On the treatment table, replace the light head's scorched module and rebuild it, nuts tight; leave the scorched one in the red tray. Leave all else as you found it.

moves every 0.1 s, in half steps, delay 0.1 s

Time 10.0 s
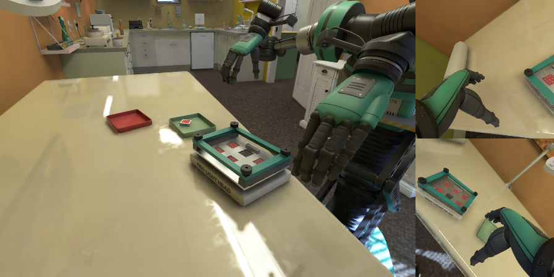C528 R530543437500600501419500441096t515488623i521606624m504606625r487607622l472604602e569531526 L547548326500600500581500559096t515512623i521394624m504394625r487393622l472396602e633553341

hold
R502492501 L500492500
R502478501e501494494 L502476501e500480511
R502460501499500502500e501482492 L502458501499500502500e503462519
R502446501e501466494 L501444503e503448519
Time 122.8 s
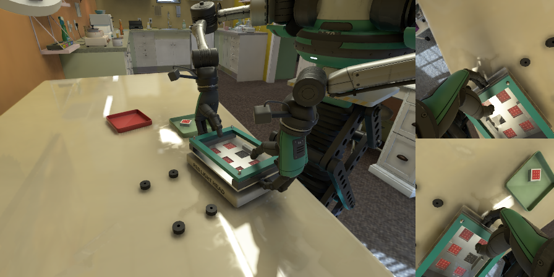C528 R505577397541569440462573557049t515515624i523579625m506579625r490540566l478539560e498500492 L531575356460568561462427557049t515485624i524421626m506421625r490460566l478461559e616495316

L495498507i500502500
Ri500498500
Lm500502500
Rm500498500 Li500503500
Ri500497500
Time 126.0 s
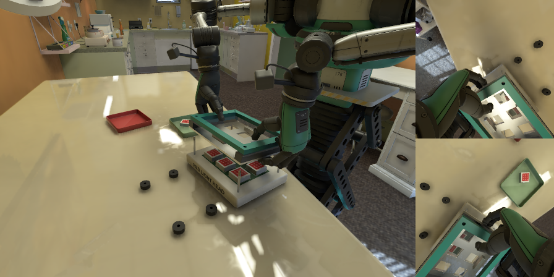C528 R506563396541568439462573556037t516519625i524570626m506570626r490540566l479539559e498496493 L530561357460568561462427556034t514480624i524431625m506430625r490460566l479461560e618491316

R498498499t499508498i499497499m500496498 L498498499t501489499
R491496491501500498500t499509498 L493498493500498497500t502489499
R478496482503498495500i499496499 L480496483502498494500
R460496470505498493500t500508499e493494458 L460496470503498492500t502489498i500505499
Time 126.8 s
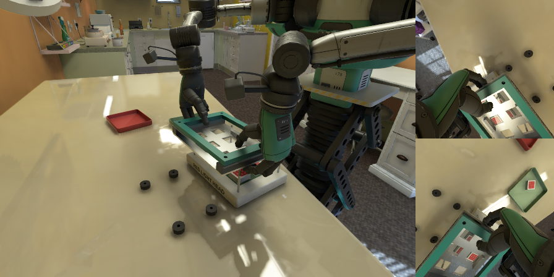C528 R494562386546568442465573558034t515522624i524571625m506572625r490540566l479539559e496496482 L518561348462568563458427553034t514478625i524429626m506428626r490460566l479461560e608492319

R419498441500498503500i499494499 L422500443i499507498
R424502444 L427506447m500509497
R433512449m500493498 L434518454
R447530461499500502500 L449534464496498499500t502487498m499509497
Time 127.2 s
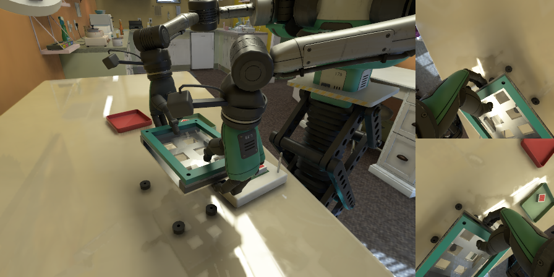C528 R477563374547568443464573558034t515523625i524571625m506572625r490540566l479539559e498498464 L502561335462567563457426552034t514478625i524429625m507428626r490460566l479461560e593495326

R463546472 L467550477i499508499
R478558482500500503500 L482562487t503487497i499508498
R490562490t501508498i500493498m500492497 L492564494m499510496
R496560495 L496560499497498498500t502486497
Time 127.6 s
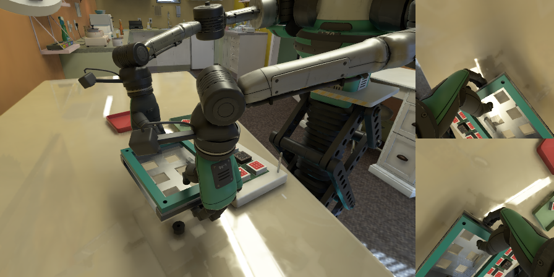C528 R468573368548567443465574558033t514523625i524571625m506572625r490540566l479539559e503503449 L494571329461567563457426552034t515478625i524428626m506428626r490460566l479461560e582502335

R500548497i499493499 L499548502i498509498
R501534498m500492498 L500534503m500510496
R503522500 L500522503m500511496
R503514500m499491498 L500516503t503485497
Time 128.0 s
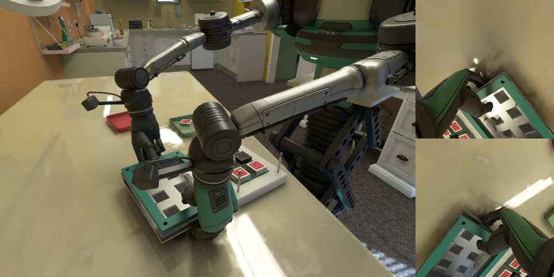C528 R467584367547567443464574558033t515523624i524571625m507571625r490540566l479539559e507509444 L493582329461567563456426552034t515478624i523429625m506429625r490460566l479461560e579508341

R501510498i499492499 L500514503i499509498
R500508497 Li500509499
L499514504t502483497
Rt500510498i499492498
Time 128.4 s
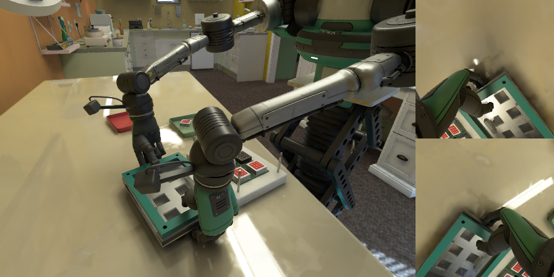C528 R468586368547568443464573558033t515522624i524571626m506569625r490540566l479539559e509510442 L493583329461568562456427552033t516479624i523430625m506431625r490460566l479461560e577509343

Rt500511498 Lt501482497
Rm500494497 Lt501481497m500507497
Rt500512498 Lt501480496i499507498
Rt500507499i500498499m500500498 Lt501479496m500506497
R502504497499500502500t500500499i500506499m500507498 L499512504
R501502498t500498500i500508499m500510499 L500512503t501478496m500505498
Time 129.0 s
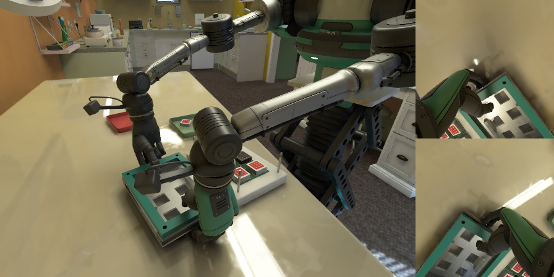C528 R468586367547568443464573558034t515522624i524571625m506570625r490540566l479539559e509510441 L493583328461568562456427552033t516480625i524431625m506432625r490460566l479461560e577509343

R502500501499498504500t500495500i499508499m500511499 Li499506499
R500498503498498506500t500494500i500506500m500511500 L500514500t501477496
R498498506497500505500t500493501i500503501m500510501 Lt501477495
R494498508500500507500i501501501m500509501 Lt501476495m500504498
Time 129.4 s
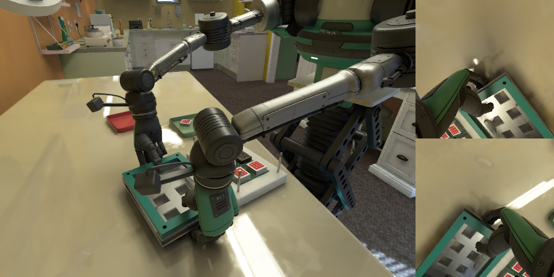C528 R469584367545568442461573556047t515517624i523581624m506578624r490540566l479539559e506509445 L493583328460568562456427552033t515480625i523431625m506432625r490460566l479461560e577509343

R494500508508500510500m500508501 Lt501476494
R493500507515500513500 Lt501475494i500506498
R493500507523500519500 L502514501m500504498
R495500504527500521500m501502500
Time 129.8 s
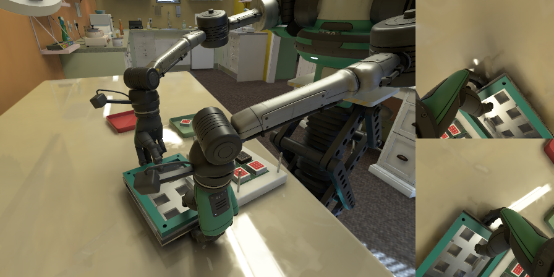C528 R467584369539575447455566561056t515513625i524582625m506585625r490540566l479539559e505507447 L493583328461568562456427552033t514479625i524430625m506431625r490460566l479461560e577509343

R497500500523500516500m500497500 Lt502475493m500504498
R497500500515500510500m500495500
R497502500507500505500 L502514501t502474493
hold
